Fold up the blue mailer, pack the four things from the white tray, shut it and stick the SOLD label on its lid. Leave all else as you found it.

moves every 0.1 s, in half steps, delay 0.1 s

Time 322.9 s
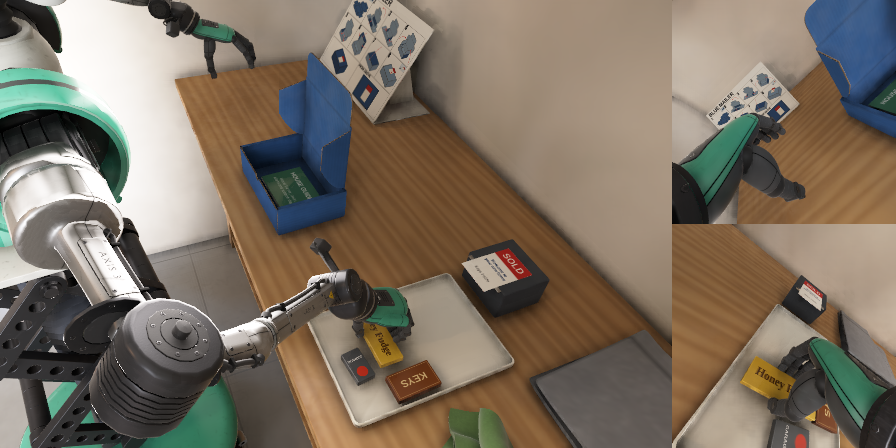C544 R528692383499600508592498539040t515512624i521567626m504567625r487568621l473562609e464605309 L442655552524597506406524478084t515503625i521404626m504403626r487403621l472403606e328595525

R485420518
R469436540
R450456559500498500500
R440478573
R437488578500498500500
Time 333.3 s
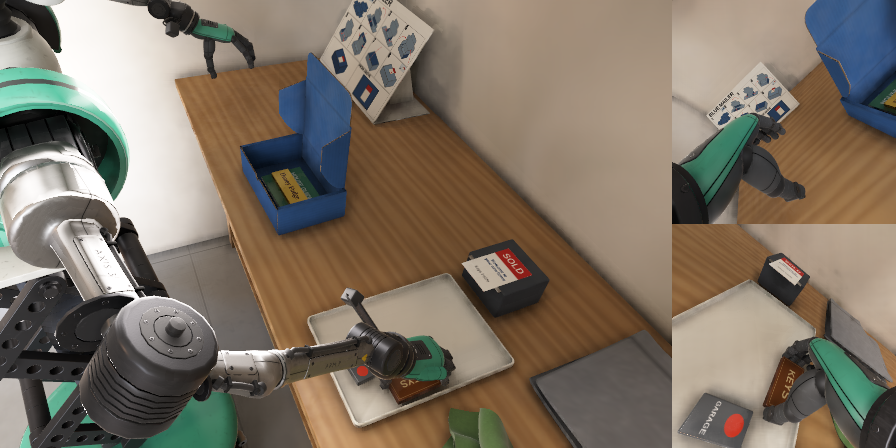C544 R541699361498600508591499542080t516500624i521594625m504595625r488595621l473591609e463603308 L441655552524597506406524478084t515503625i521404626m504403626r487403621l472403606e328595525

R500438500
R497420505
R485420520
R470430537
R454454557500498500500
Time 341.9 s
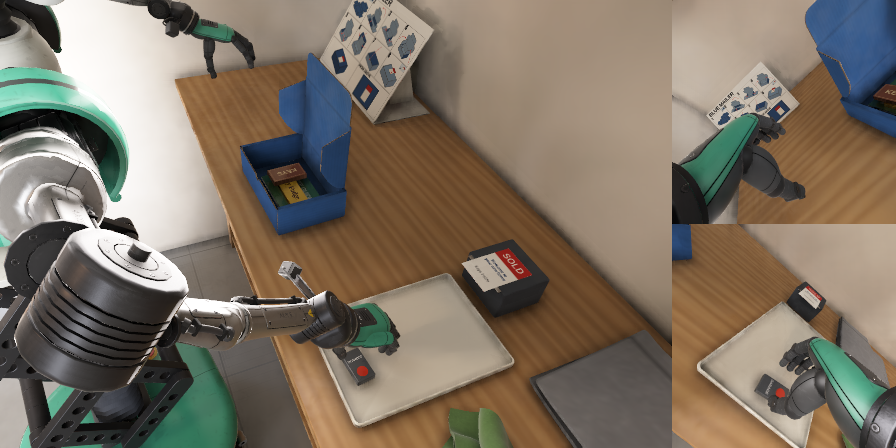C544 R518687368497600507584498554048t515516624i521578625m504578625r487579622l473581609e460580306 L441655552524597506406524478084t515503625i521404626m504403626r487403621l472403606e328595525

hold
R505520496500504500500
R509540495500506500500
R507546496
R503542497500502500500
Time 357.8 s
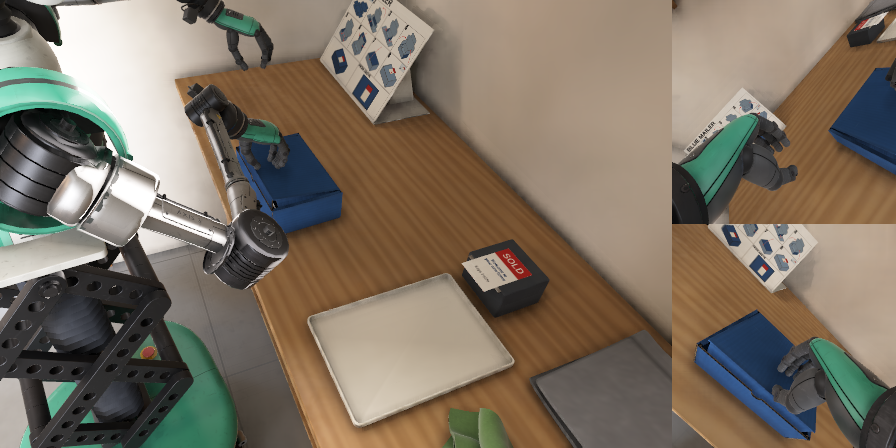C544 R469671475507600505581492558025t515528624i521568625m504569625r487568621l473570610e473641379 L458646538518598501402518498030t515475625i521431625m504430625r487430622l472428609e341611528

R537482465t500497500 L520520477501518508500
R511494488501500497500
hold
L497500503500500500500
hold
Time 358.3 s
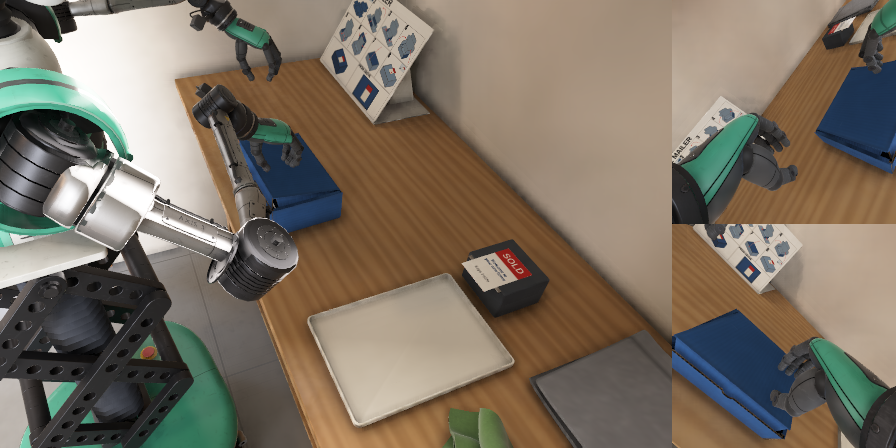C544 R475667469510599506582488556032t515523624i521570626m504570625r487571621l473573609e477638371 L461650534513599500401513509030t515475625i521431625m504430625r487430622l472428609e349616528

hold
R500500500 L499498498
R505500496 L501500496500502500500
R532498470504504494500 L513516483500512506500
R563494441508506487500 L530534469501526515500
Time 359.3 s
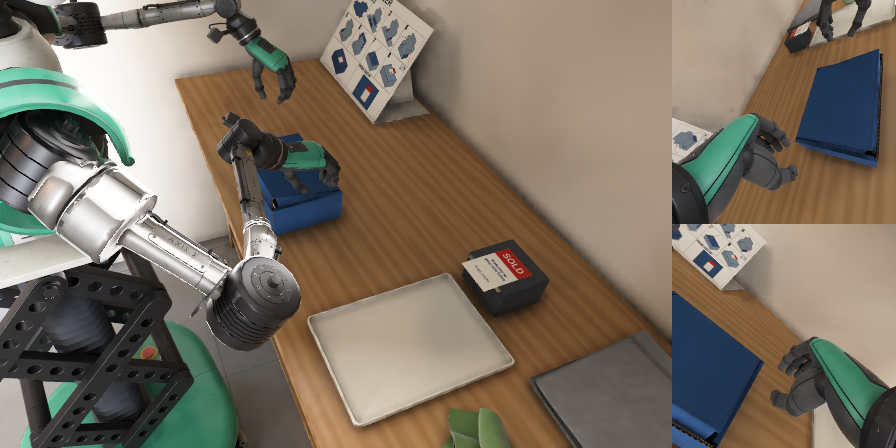C544 R498666448526595514582470549032t515523624i521570626m504570625r487571621l473573609e479631347 L469659526500600500406499534030t515475625i521431625m504430625r487430622l472428609e365622526

R577492426511506482500
R579494425511506482500
R579496425509506482500
R579494427509506482500
R579494427510506484500
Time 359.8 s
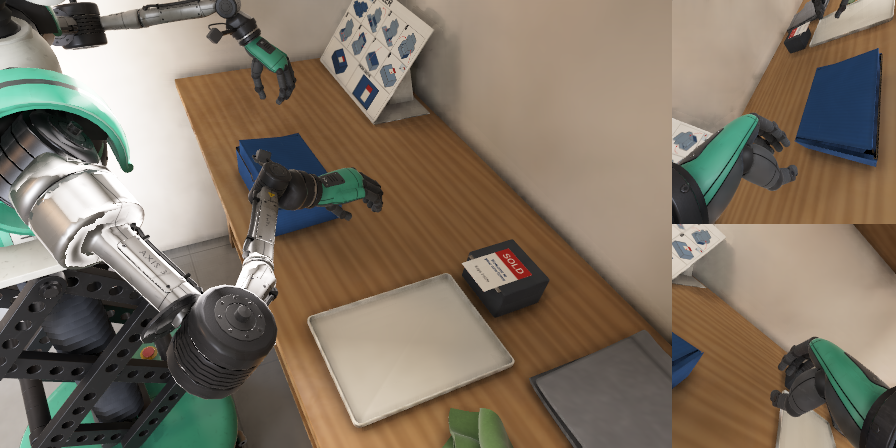C544 R520664428543588521577452542032t515523624i521570626m504570625r487571621l473573609e474620325 L469659526500600500406500534030t515475625i521431625m504430625r487430622l472428609e365623527

R577494426510506484500
R577496426509506482500
R579496425509506482500
R579496427511506482500
R579494427511506482500
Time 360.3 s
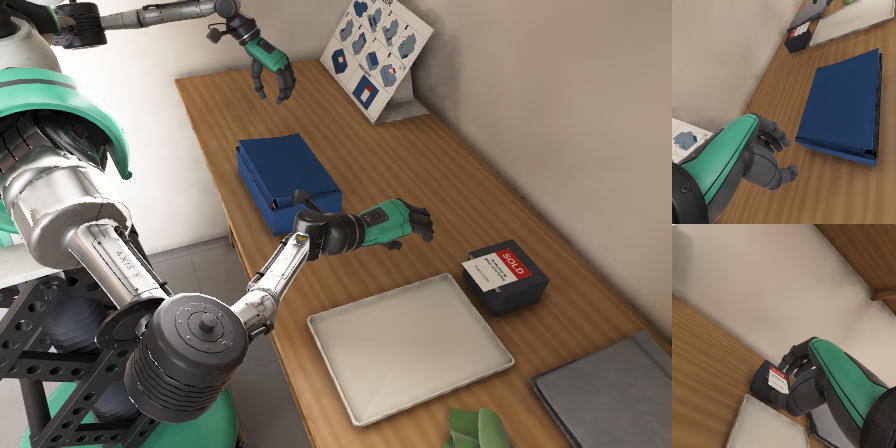C544 R542662408557578525571437533032t515523624i521570626m504570625r487571621l473573609e468610314 L469659526500600500406500534030t515475625i521431625m504430625r487430622l472428609e365623527

R572496432510506484500
R543496458
R515498487
hold
hold
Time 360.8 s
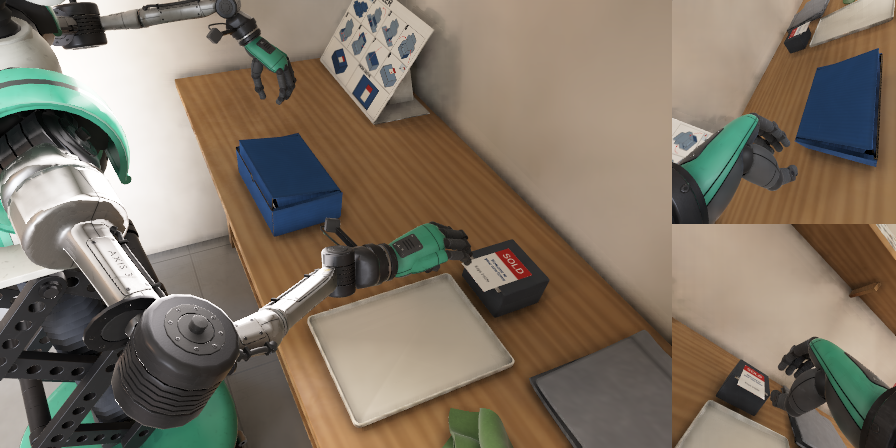C544 R555661397565571527566430527032t515523624i521570626m504570625r487571621l473573609e467607312 L469659526500600500406500534030t515475625i521431625m504430625r487430622l472428609e365623527

hold
hold
R498500501
hold
R498498501
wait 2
R500500500
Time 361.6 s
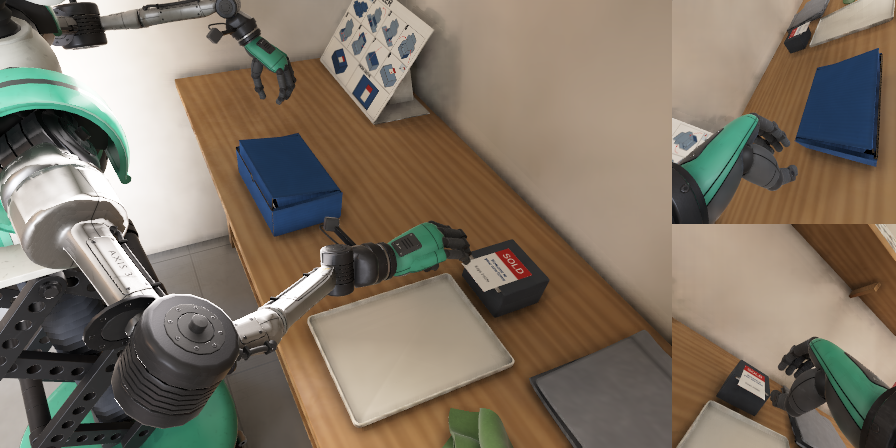C544 R554661397565571527566430527032t515523624i521570626m504570625r487571621l473573609e467607312 L469659526500600500406500534030t515475625i521431625m504430625r487430622l472428609e365623527

L501502477500508500500
L504504435502524499500
L505506408502534499500
L505506399504538499500
L506506397504538499500
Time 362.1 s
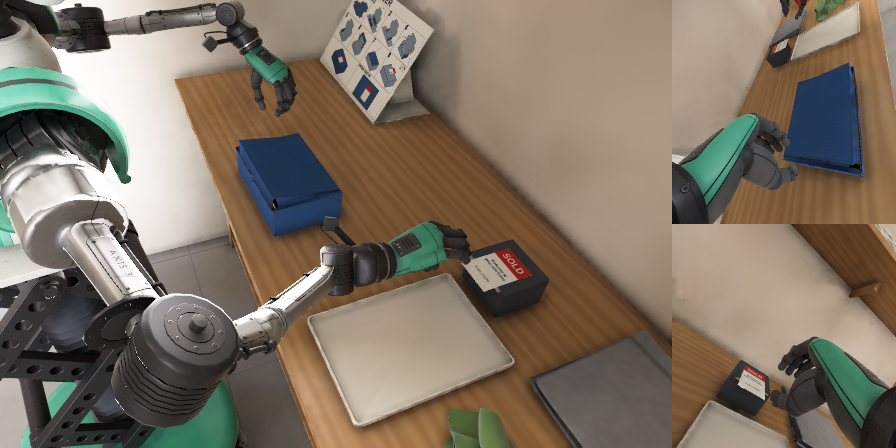C544 R554661397565571527566430527032t515523624i521570626m504570625r487571621l473573609e467607312 L469660511500600502414500551030t515475625i521431625m504430625r487430622l472428609e367624526

L506506399502538499500
L505508401502538499500
L505510401502536499500
L505524418502530499500
L501544447502520499500
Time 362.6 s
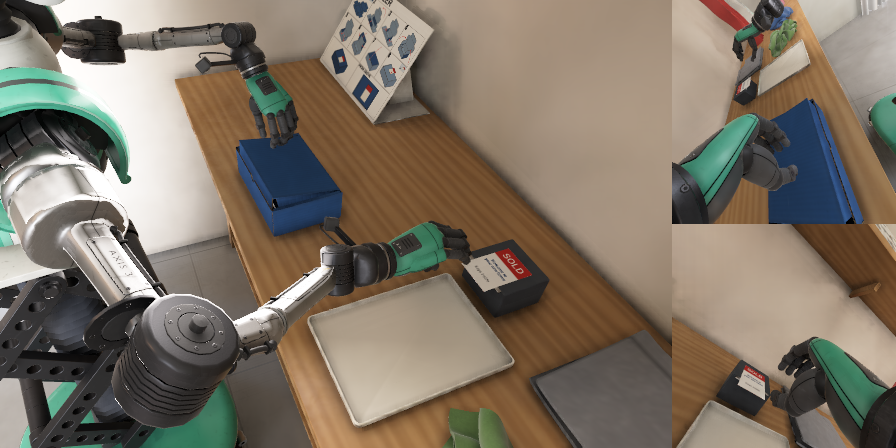C544 R554661397565571527566430527032t515523624i521570626m504570625r487571621l473573609e467607312 L471663484502600505437498577030t515475625i521431625m504430625r487430622l472428609e376629521

L498554475500510500500
L497552492
L500546500
L500538500e495506497
L500532500
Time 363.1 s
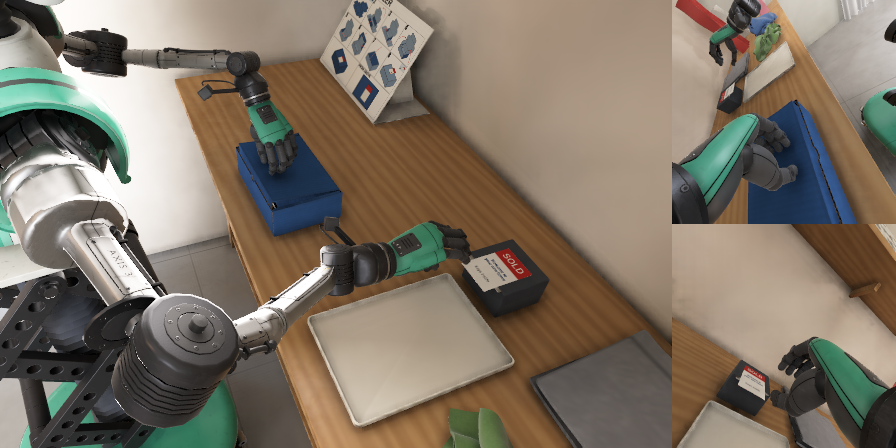C544 R554661397565571527566430527032t515523624i521570626m504570625r487571621l473573609e467607312 L471676479503600505442498581030t515475625i521431625m504430625r487430622l472428609e378634518

L500526500
L500518500
hold
Li500498501
L499508503i500497501
L499496503
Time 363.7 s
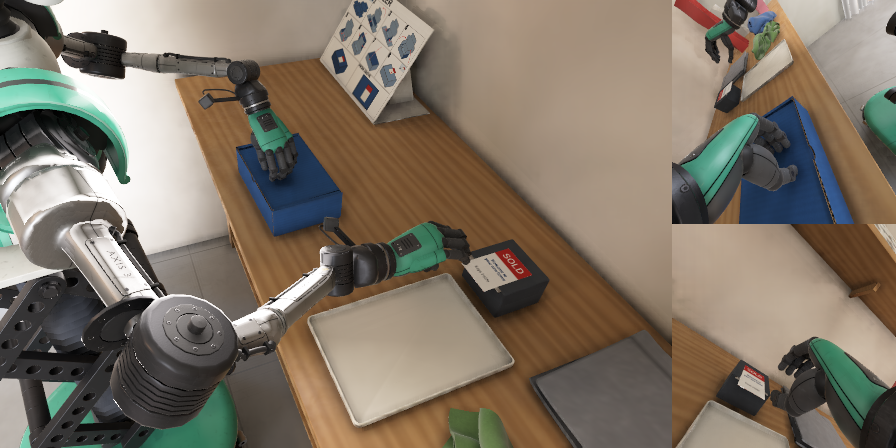C544 R554661397565571527566430527032t515523624i521570626m504570625r487571621l473573609e467607312 L471680479503600504442498581029t515476625i521433625m504431625r487430622l472428609e377635517

L499476503
L501444508502498499500
L499416517500494500500i500501500
L497422543498488501500
L497454579496478501500
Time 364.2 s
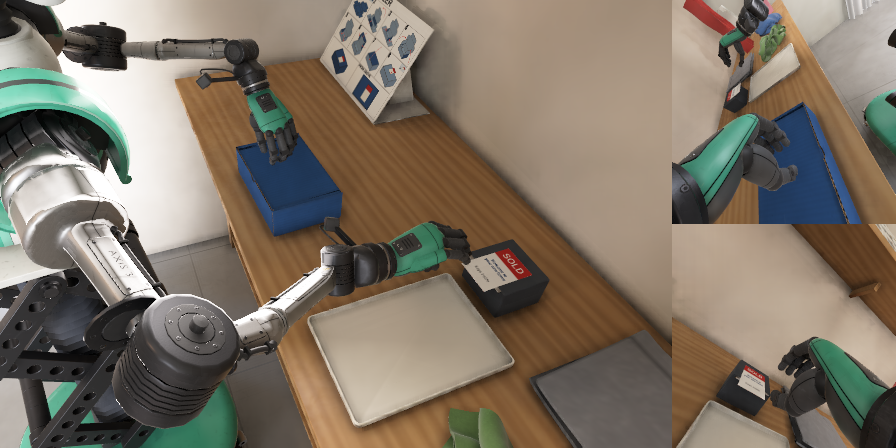C544 R554661397565571527566430527032t515523624i521570626m504570625r487571621l473573609e467607312 L471667482503600505439498579030t515476625i521430626m504431625r487430622l472428609e377632520

L496480602495470504500
L494492609495468504500
L494494609496470501500
L495494607496470501500
L496494583498476501500
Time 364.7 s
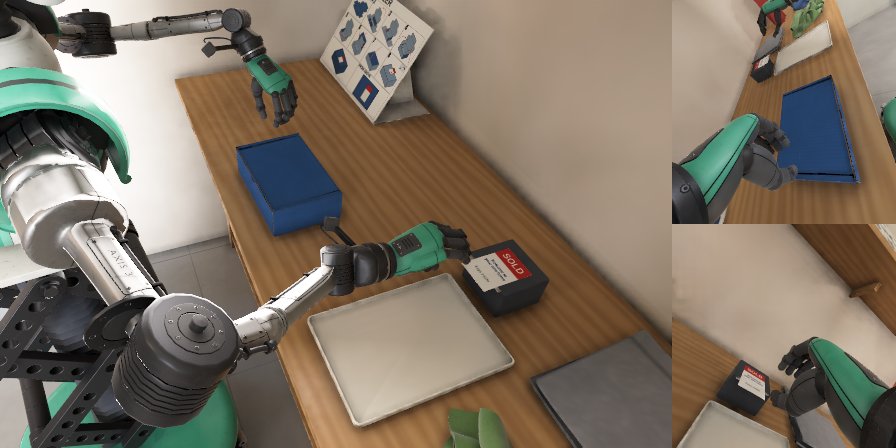C544 R554661397565571527566430527032t515523624i521570626m504570625r487571621l473573609e467607312 L470662510500600501420500560030t515476625i521431626m504431625r487430622l472428609e370626524

L499496540500488500500
hold
hold
hold
hold
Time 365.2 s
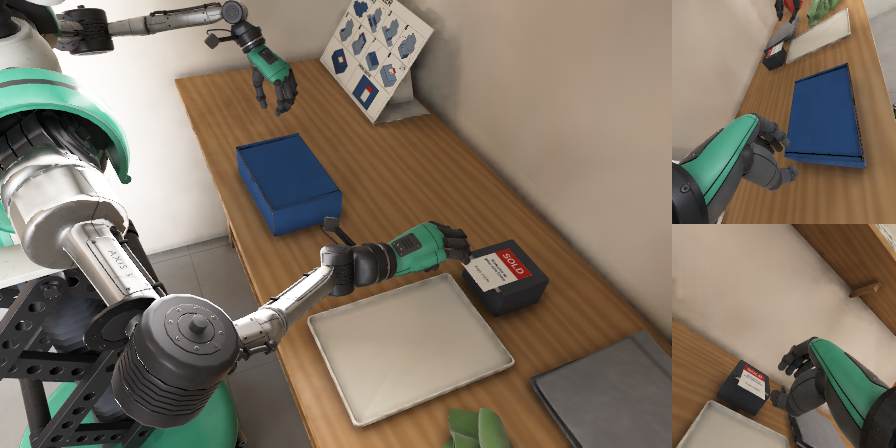C544 R554661397565571527566430527032t515523624i521570626m504570625r487571621l473573609e467607312 L470661518500600500415500553030t515476625i521431626m504431625r487430622l472428609e368625525

R522538510504500488500i500499500r500499500l500499500e515538527
R542576520510500478500t500504499i500497499m500499500
R551592527511500475500t500501500i500499500
R551592525510500478500t500504500i500498500r500499500
R549568528507500483500t501509498i500495499m500498499
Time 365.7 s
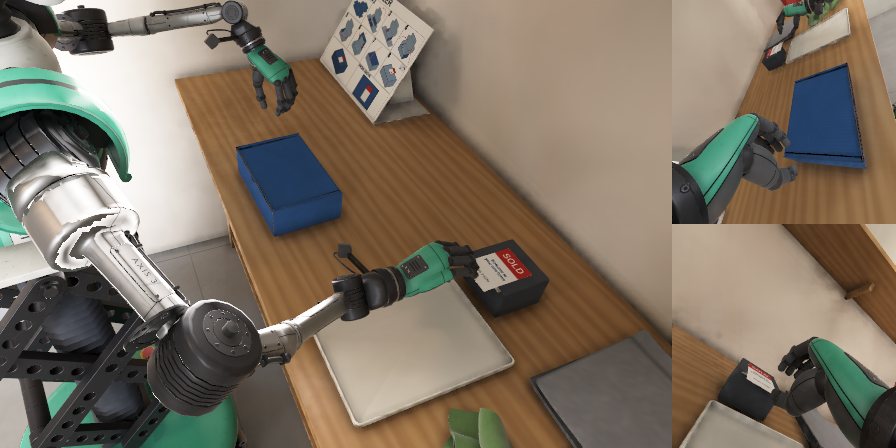C544 R564676401574559531555419523029t515525624i521569625m504570625r487570621l473572609e470621321 L470661518500600500416500554030t515476625i521431626m504431625r487430622l472428609e368625525

R551538527505500490500t501513497i500493498m500497499 L498500501
R552516525t500497501i500502501m500500501
R547504520t499492502i500505501
R529498511m500502501
hold
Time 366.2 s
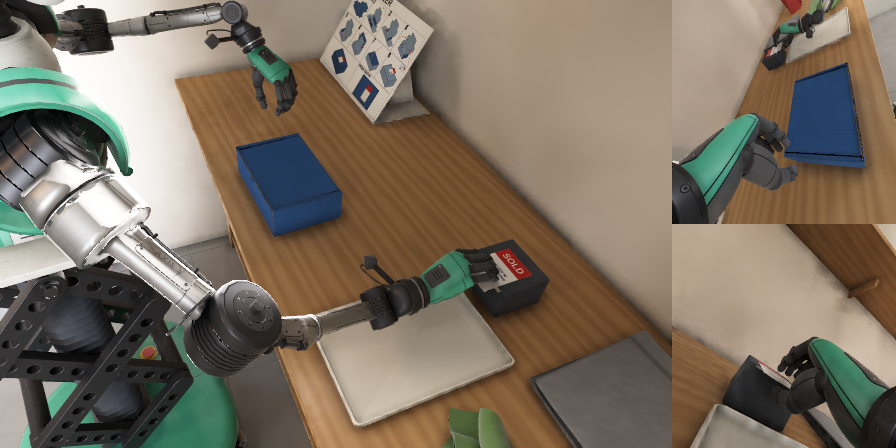C544 R577684408578553533549415521027t515527624i521568625m504569626r487570621l473572609e474634339 L470661518500600500416500554030t515476625i521431626m504431625r487430622l472428609e368625525

hold
hold
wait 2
Rt500505500i500496500m500495500r500495500l500496500
R500498500
R500496500t500505500i500496500m500495500r500495500l500495500
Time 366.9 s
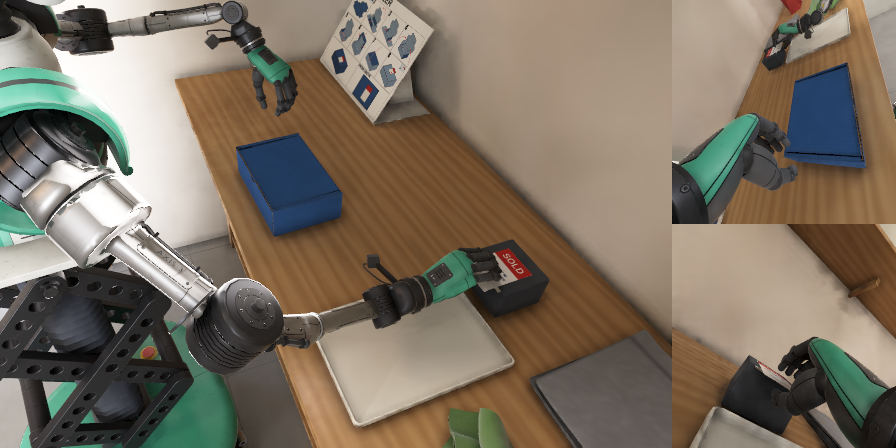C544 R577684408578553533549415521028t515526624i521568625m504569625r487569621l473572610e474634340 L470662518500600500416500554030t515476625i521431626m504431625r487430622l472428609e368625525

Rt500504500i500495500m500495500r500495500l500495500
Rt500503500m500495500r500495500l500495500
Rt500503500i500495500m500495500r500495500l500494500
Rt500504500i500495500m500494500r500495500l500494500
R500498500t500504500i500495500m500494500r500495500l500494500
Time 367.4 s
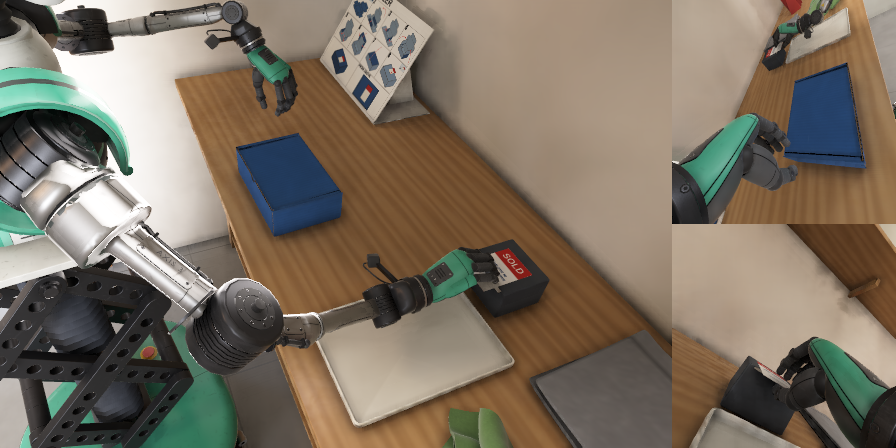C544 R577683408578553533549415521014t515532624i521561625m504560626r487560621l473563610e474634340 L470661518500600500416500554030t515476625i521431626m504431625r487430622l472428609e368625525

Rt500504500i500495500m500494500r500495500l500494500
Rt500504500i500495500m500494500r500495500l500494500
Rt500504500i500495500r500495500l500495500
Rt500504500i500495500m500499499
Rt501514495i500493497m500495497r500495500l500495500
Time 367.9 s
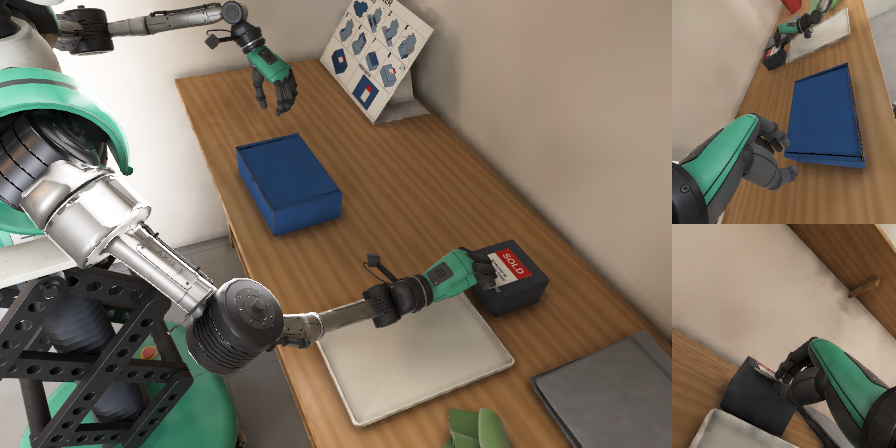C544 R577683408578553533549415521001t515537625i521554626m504553626r487553622l473554610e474634340 L470661518500600500416500554030t515476625i521431626m504431625r487430622l472428609e368625525

R500500500t503528487i499486493m501491495
Rt506537478i498480488m501487493r501494497
R499500498500500500500t505535479r502492496
R499498498t505535479i498480489m501486493r502491496
R500484500i498480490r502492496
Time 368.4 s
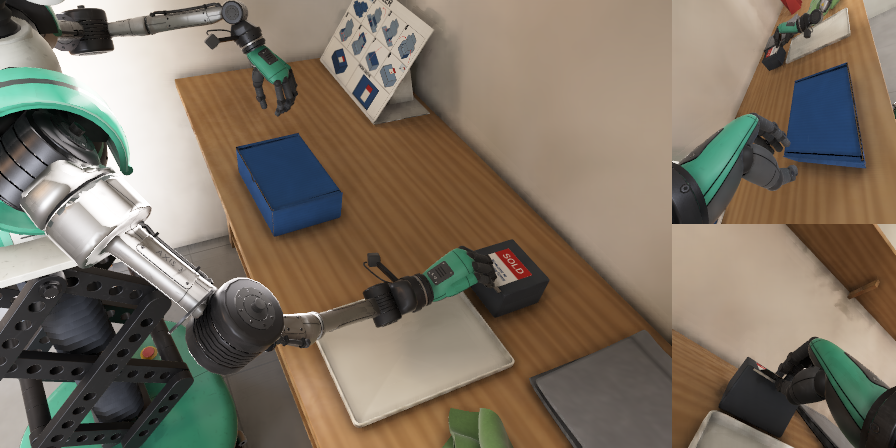C544 R578682408578553533549415521000t515542623i521551624m502552625r487551622l473549610e474634340 L470662518500600500416500554030t515476625i521431626m504431625r487430622l472428609e368625525

R503464501
R505448503
R507438502i498479489m496486492r500499500
R508432504
R505428503t505533481i498479489m497485491r500501501e506466475
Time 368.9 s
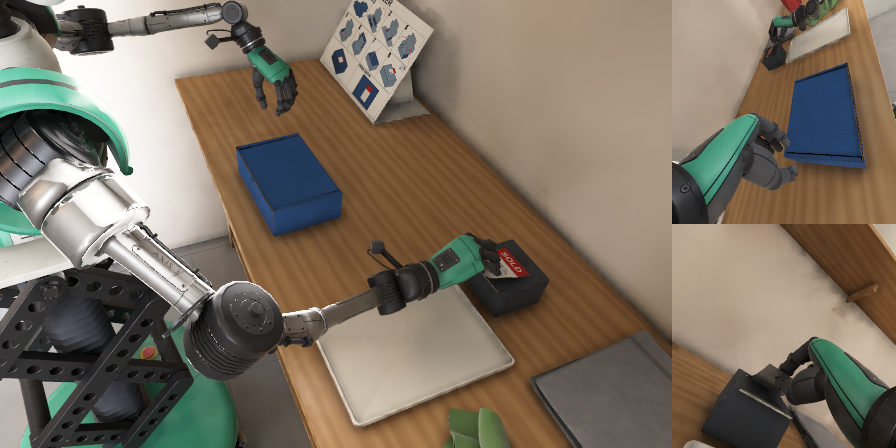C544 R579672408578553533549415521000t516543623i521552625m508552626r489544619l473549610e475630335 L470661518500600500416500554030t515476625i521431626m504431625r487430622l472428609e368625525

R493418498e503458463
R480416492e496456455
R485446492e496472470
R495482497e499490492 Le499494503
hold
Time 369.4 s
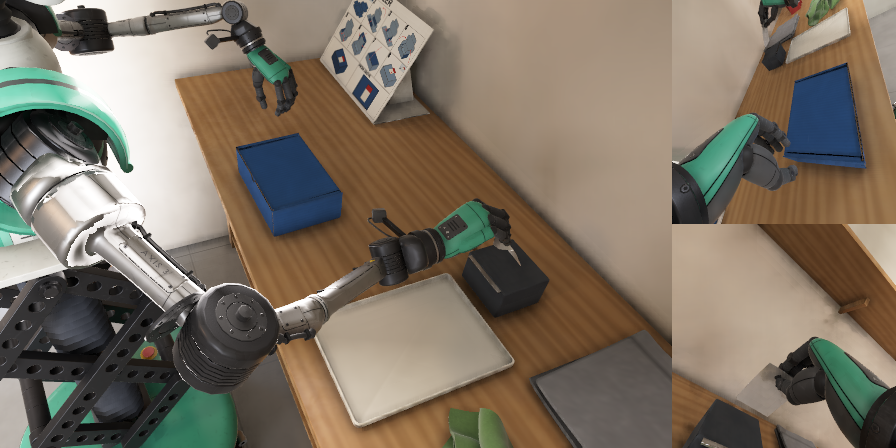C544 R577653408578553533549415520000t515543622i521552625m503552626r488545620l473549610e475620326 L469661518500600500416500554030t515476625i521431626m504431625r487430622l472428609e368625525

hold
hold
hold
R499498498
R499498498
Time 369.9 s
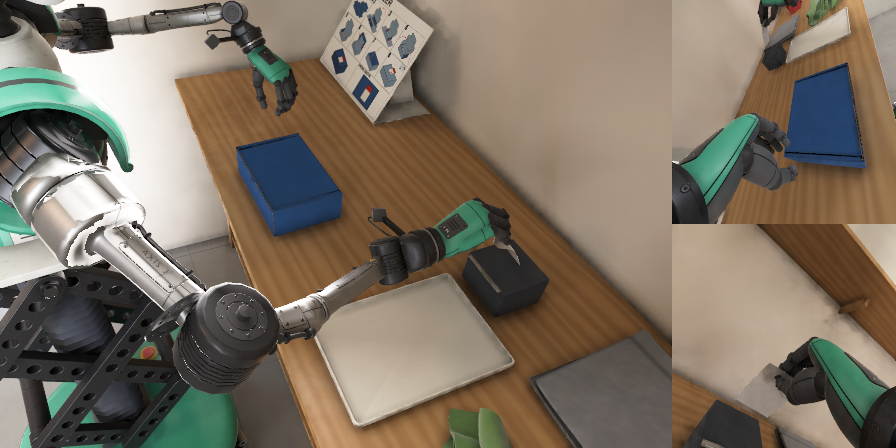C544 R577653408578553533549415521000t515543623i521552625m503552626r488545620l473549610e475620327 L470661518500600500416500554030t515476625i521431626m504431625r487430622l472428609e368624525

Rt505532482r500499500
hold
hold
R463500529
R427500558
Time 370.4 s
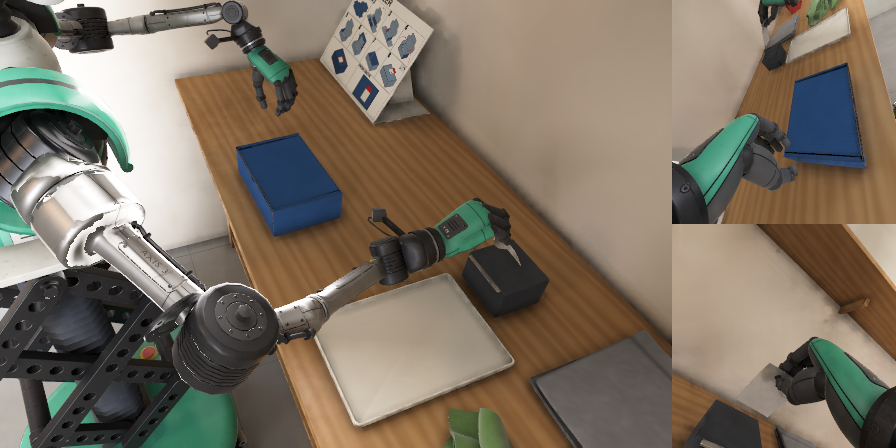C544 R577653408578553533549415521000t515543623i521552625m503552626r488544620l473549610e475620326 L470661518500600500416500554030t515476625i521431626m504431625r487430622l472428609e368624525

R413502567500498500500
R413502567
R413502569e501518516
R415504568500498500500e503522522
R417502568e501528527
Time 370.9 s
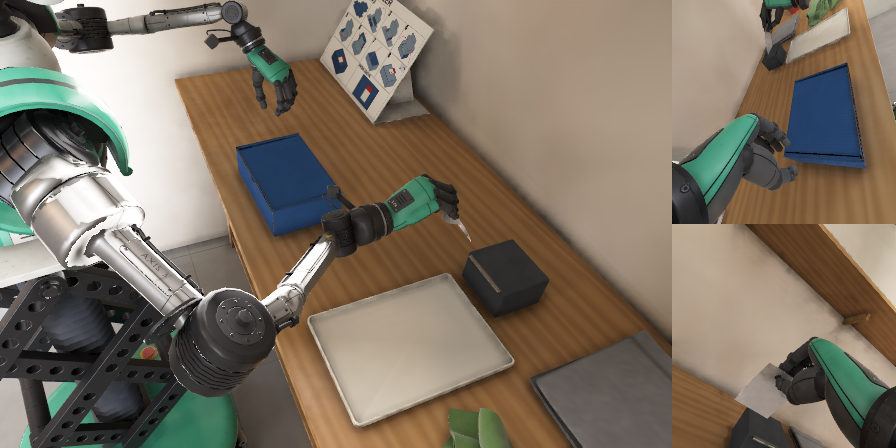C544 R555654425578553533549415521000t515543623i521552625m503552626r488544620l473549610e474624328 L470661518500600500416500554030t515476625i521431626m504431625r487430622l472428609e368624525

R415502566500498500500e500534532
R413500567e497536537
R413504567500498500500e496540544
R415502568e495540548
R415504568500498500500e492542553
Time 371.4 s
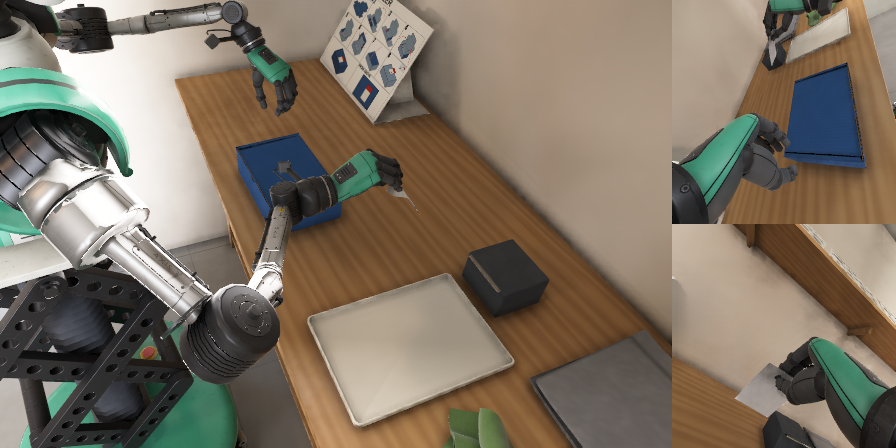C544 R531654443577553535549415521000t515543623i521552625m503552626r488544620l473549610e473633337 L470661518500600500416500554030t515476625i521431626m504431625r487430622l472428609e368624525

R415500568e490542558
R415502566500498500500t505531483i498478488m502484491r500499499e485540562
R415502566e482538565
R415502566e477536569
R415504566500498500500e473534572
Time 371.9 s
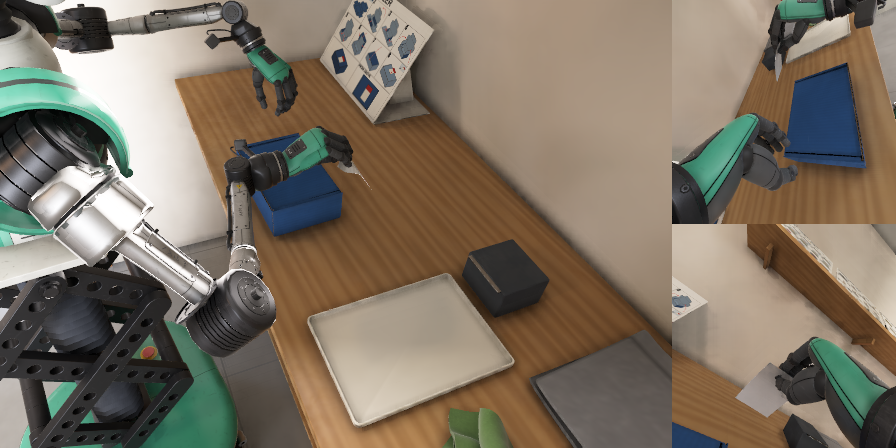C544 R508655462577553535548415522000t515543623i521552625m504551626r488543619l473549610e470645354 L470661518500600500416500554030t515476625i521431626m504431625r487430622l472428609e368624525

R415502566e470530573
R415502566500498500500e466528575
R418506565e463522573
R436522549500498500500
R456536532
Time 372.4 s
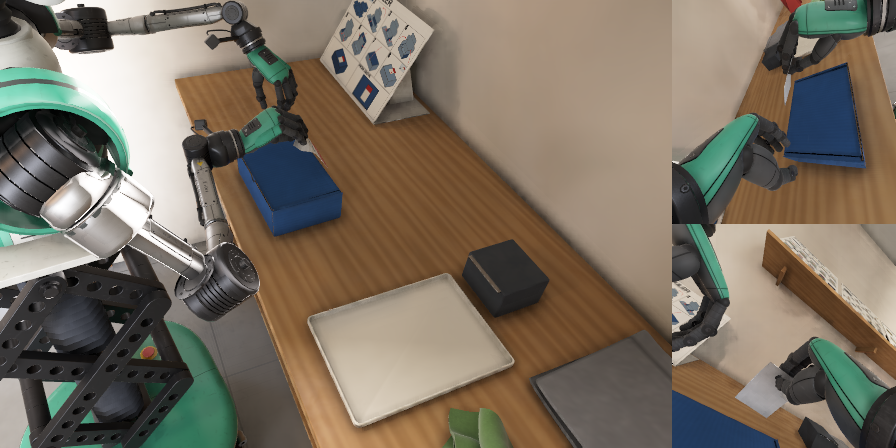C544 R485656480577553536548415523000t515543623i520552625m504551626r488543619l473549610e461653374 L470662518500600500416500554030t515476625i521431626m504431625r487430622l472428609e368624525

R472548511499498503500
R482548497496498508500
R482548491495498510500
R480544490494500513500
R480542490494500515500
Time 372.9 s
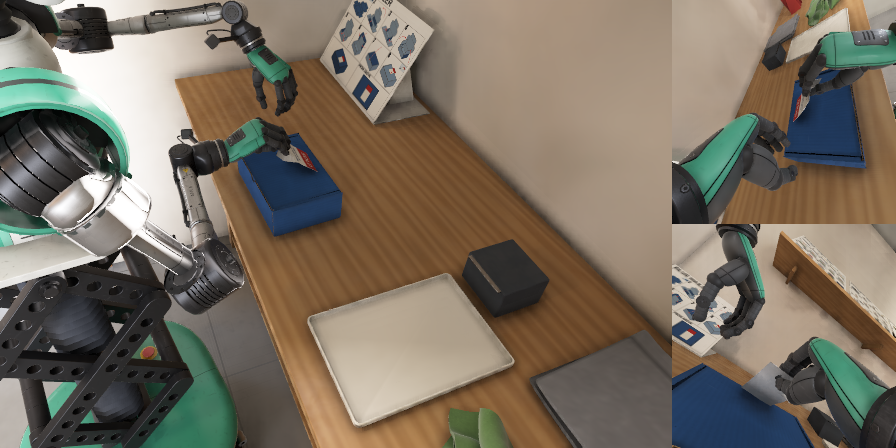C544 R477668483574557536551418525000t515543623i520552625m504551626r488543619l473549610e455656378 L470661518500600500416500554030t515476625i521431626m504431625r487430622l472428609e368624525

R485536492496500512500e492504496
R492522494496500508500
hold
hold
hold
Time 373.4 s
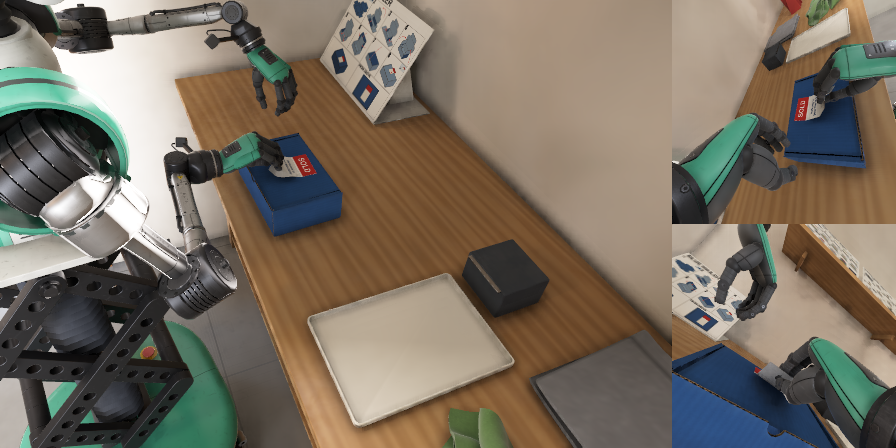C544 R473676481569564534558424528000t515543623i520552625m504551626r488543619l473549610e453657377 L470661518500600500416500554030t515476625i521431626m504431625r487430622l472428609e368624525

L522508472502510499500
R503498501 L542518444504522499500
R504500501500498500500t504530483i499477488m501484490 L552522434504526499500
R504500501 L554520434504524499500
R502500499500498500500 L552522434504524499500
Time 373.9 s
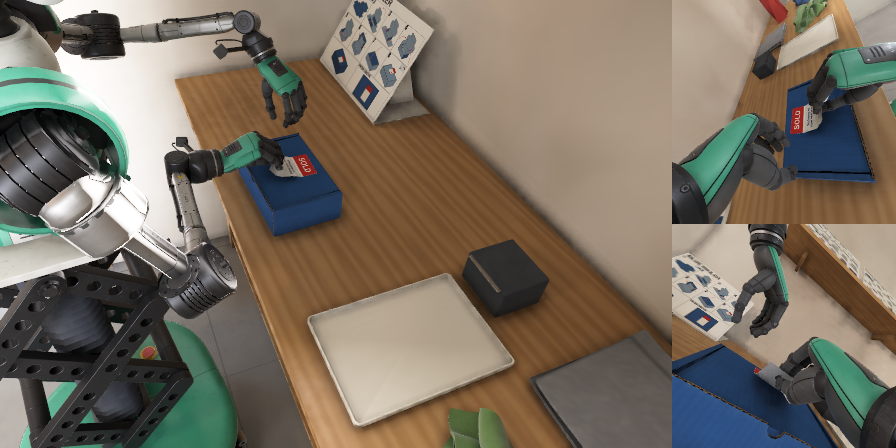C544 R474676482569564534558424528000t515543623i520552625m504551626r488543619l473549610e453657377 L477665508501600502423499564030t515476625i521431626m504431625r487430622l472428609e377627522

L550520435504526499500
L549522433504526499500
L547520438503524497500
L530522463503514497500
R503498501 L509526489
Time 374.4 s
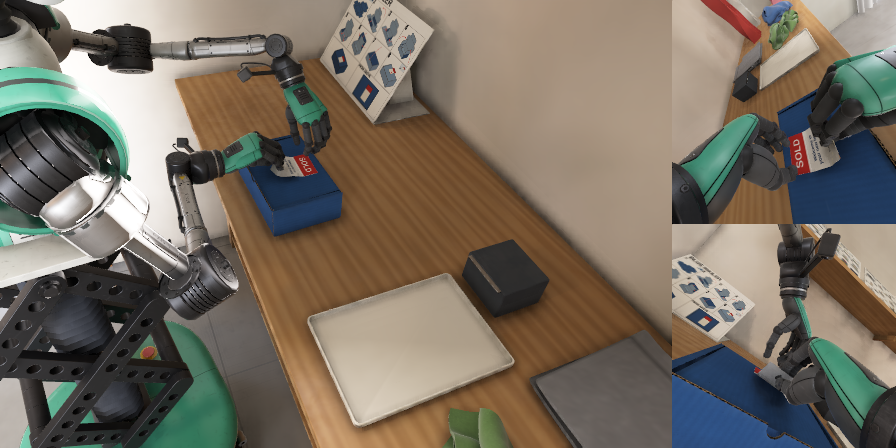C544 R474676482568564534558424529000t515543623i520552625m505551626r488543619l473549610e453657376 L491671491502600504440498580030t515476625i521431626m504431625r487430622l472428609e395629513

L498528501
R501500502 L498526501
L500526500
L500524500
L500516500
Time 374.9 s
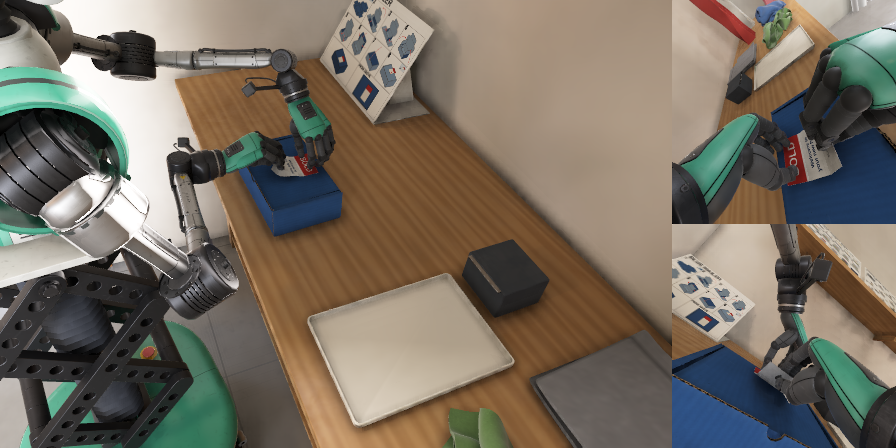C544 R474676482568564534558424529000t515543623i520552625m505551626r488543619l473549610e454657376 L492678489503600505442497581030t515476625i521431626m504431625r487430622l472428609e396632511

hold
L496512501501500502500
Lt499500500i500498501
Rt503523489i499483491m500487492
R502498499t501508497i500494498m500495498 Li500497501
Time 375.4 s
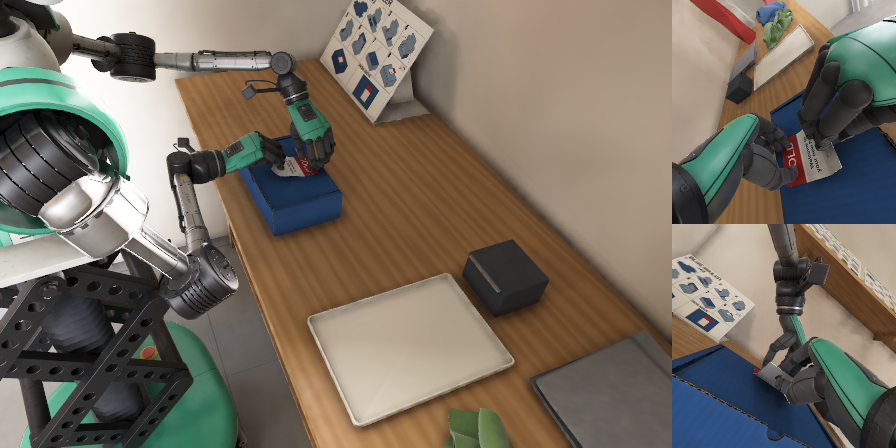C544 R474676482568564534557423529000t515543623i520552625m505551626r488543619l473549610e454657376 L492679489504600505442498581029t515476625i521432625m504431625r487430622l472428609e396632510

R502496499t500499500i499500500m500501500l500501500 L499512503t500500499
Ri498501500r500502500l500502500 Li500496500
R501498502t500498500i499502500m500502500r500503500l500503500
Rt500498500i500502500m500502500r500504500l500503500 Li501496501
R500498500t500494500i500506500m501507500r499508501l500507500 Li501496501
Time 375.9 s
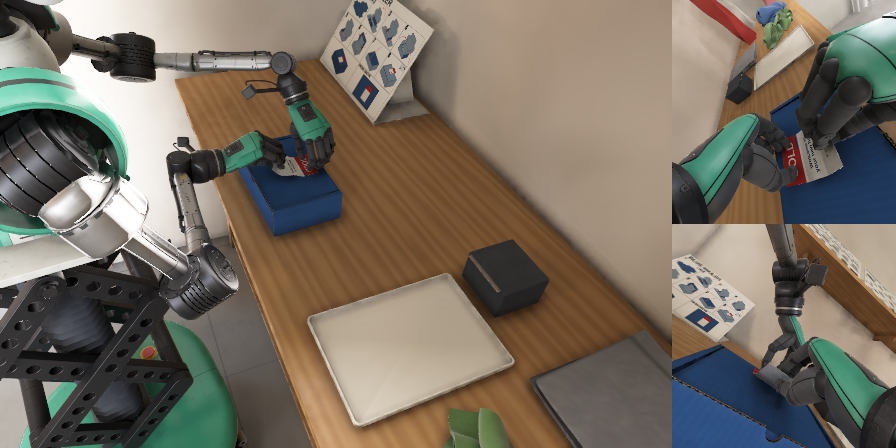C544 R474675482568564534557423529000t516541623i520554625m505553626r488545619l473551610e454657376 L492679489504600504442498581029t515476624i521432625m504431625r487430622l472428609e396632510

R500498500t499486501i500510500m500512500r499516502l500516500 Lt500497500i500498501m500501500
R500498500t499485501i501509500m499510499r499515502 Lt501492499i500502500m500502499
R492498496t499486500i501506500r500513502l500509500 Lt501488498i500504499m500504499
R485498492t499491500l500503499 Lt501491498m500502499
R478500490 Lt500497499i499502500
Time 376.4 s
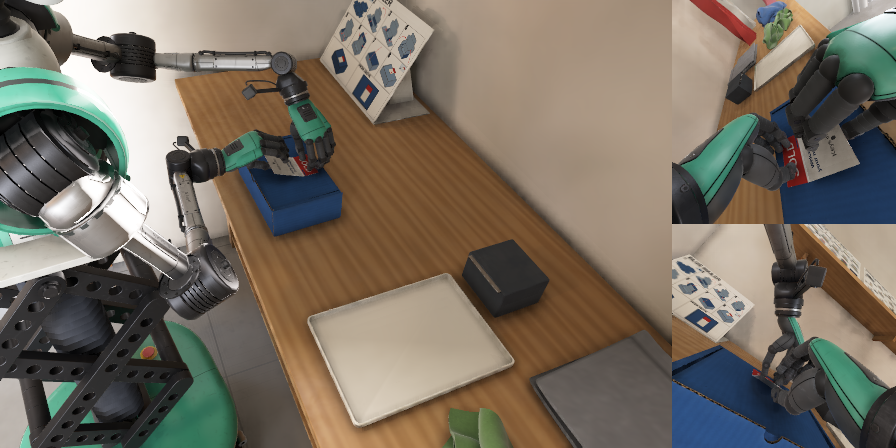C544 R474675481568564534558423529024t515525624i521564625m504565625r487562621l473567610e453657376 L492679489503600504442498581021t516469623i521434624m504433624r487430622l472428609e396632510

R475498489t500498500 Lt499510502i500492502m500496501
R475498489t501500500 Lt499512503i500489504m500496502
R478498490t501502500 Lt499511503i500488504m500496502
R485500494t501503500 Lt499508501i500489503
Rt500506500 Li500488502
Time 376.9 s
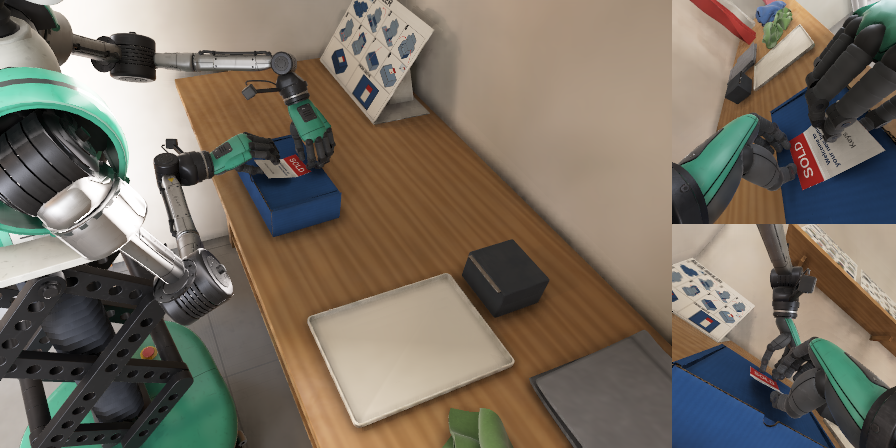C544 R468675479568564535557423529028t515522624i521565625m504565625r488565622l473568609e451658374 L492679489503600505442498581026t515475624i521436625m504431625r487430622l472428609e396632510

Lt500501500i500488502
R503500501 Lt500498500i500487502
Li500487502
Lt500497500i500486502m500501500
Li500486502
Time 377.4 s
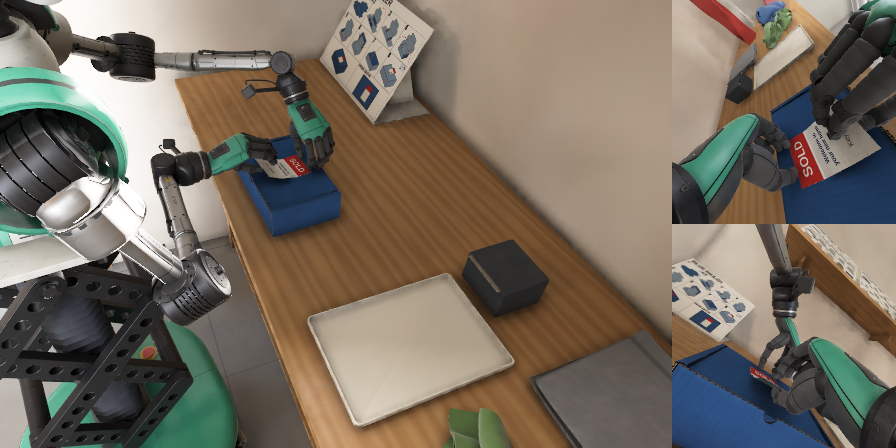C544 R467675479568564534557423529023t515528624i521565625m504565625r488565622l473568609e451659374 L492679489503600505442498581031t515478625i521434625m504430626r487430622l472428609e396632510

R504502501 Lt500498500i500486502
Li500486502
Lt500498500i500486502
R503500501 Lt500498499
Li501485501
R492496490 L497512499500500500500t500501500
R476490472e503502482 L489508497495500497500
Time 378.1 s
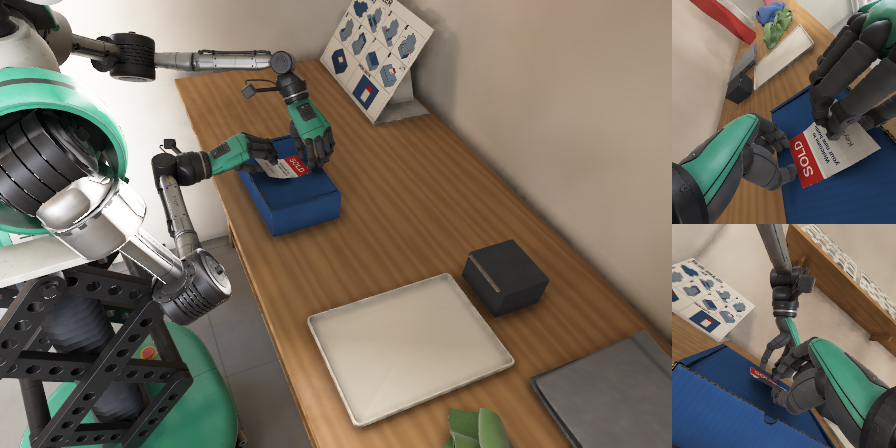C544 R468675479568564534557423529023t515528624i521565625m504565625r488565622l473568609e451658374 L492679490504600504442498581028t515474624i521430625m504431626r487430622l472428609e396632510

R482486451501498497500 L484508497495500497500
R508482430501494497500 L486508496i500499501
R532482418501494497500 L490508495i500509500e487500506
R544480418501494497500 L491508497t504503500i499512499e490498508
R556480427500494500500 L486508496i500512499
